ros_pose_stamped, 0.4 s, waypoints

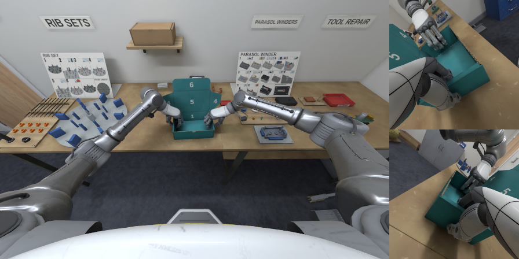R 622 -102 26, -1 20 -98, -3 98 20, 10, tips 17 40 133, 24 65 134, 6 67 133, -11 68 130. L 629 120 27, -1 8 -100, -11 99 8, 4, tips 17 -42 133, 25 -61 134, 6 -63 133, -11 -64 130. Base. Head 0 52. Camera 129 -1 623, 62 0 -79, 0 -100 0
right_pose: {position: {x: 0.6221, y: -0.1022, z: 0.0263}, orientation: {x: 0.016, y: -0.995, z: -0.099, w: 0.001}}
right_gripper: {position: 0.0097}
right_thumb: {thumb_x: 0.0169, thumb_y: 0.0400, thumb_z: 0.1327}
right_index: {index_x: 0.0242, index_y: 0.0651, index_z: 0.1337}
right_middle: {middle_x: 0.0063, middle_y: 0.0667, middle_z: 0.1330}
right_ring: {ring_x: -0.0109, ring_y: 0.0683, ring_z: 0.1303}
left_pose: {position: {x: 0.6286, y: 0.1201, z: 0.0267}, orientation: {x: 0.053, y: -0.998, z: -0.042, w: 0.001}}
left_gripper: {position: 0.0036}
left_thumb: {thumb_x: 0.0173, thumb_y: -0.0423, thumb_z: 0.1329}
left_index: {index_x: 0.0247, index_y: -0.0612, index_z: 0.1337}
left_middle: {middle_x: 0.0061, middle_y: -0.0630, middle_z: 0.1332}
left_ring: {ring_x: -0.0108, ring_y: -0.0636, ring_z: 0.1304}
base: {forward: 0.0000, left: 0.0000, turn_left: 0.000}
head: {pan: 0.001, tilt: 0.900}

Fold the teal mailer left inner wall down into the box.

right_pose: {position: {x: 0.6222, y: -0.0983, z: 0.0235}, orientation: {x: 0.016, y: -0.999, z: -0.033, w: 0.002}}
right_gripper: {position: 0.0004}
right_thumb: {thumb_x: 0.0179, thumb_y: 0.0709, thumb_z: 0.1187}
right_index: {index_x: 0.0229, index_y: 0.0516, index_z: 0.1294}
right_middle: {middle_x: 0.0063, middle_y: 0.0619, middle_z: 0.1321}
right_ring: {ring_x: -0.0109, ring_y: 0.0645, ring_z: 0.1299}
left_pose: {position: {x: 0.6284, y: 0.1203, z: 0.0206}, orientation: {x: 0.054, y: -0.998, z: -0.043, w: 0.003}}
left_gripper: {position: 0.0004}
left_thumb: {thumb_x: 0.0213, thumb_y: -0.0732, thumb_z: 0.1170}
left_index: {index_x: 0.0223, index_y: -0.0465, index_z: 0.1277}
left_middle: {middle_x: 0.0059, middle_y: -0.0582, middle_z: 0.1310}
left_ring: {ring_x: -0.0108, ring_y: -0.0617, ring_z: 0.1299}
base: {forward: 0.0000, left: 0.0001, turn_left: 0.000}
